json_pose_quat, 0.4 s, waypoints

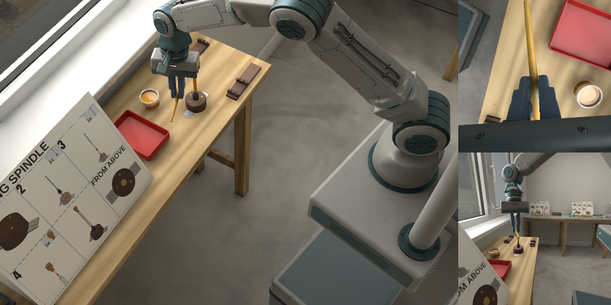R 596 215 168, -8 12 -99, 83 56 1, 9. Base. Camera -137 807 1276, 38 -41 -83, -74 -68 -1
{"arm": {"position": [0.596, 0.215, 0.168], "rotation": [0.062, -0.466, -0.882, -0.036], "gripper": 0.009}, "base": [0.000, 0.000, 0.000]}

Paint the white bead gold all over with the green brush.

{"arm": {"position": [0.615, 0.221, 0.175], "rotation": [0.058, -0.560, -0.825, -0.042], "gripper": 0.000}, "base": [0.001, 0.000, 0.000]}
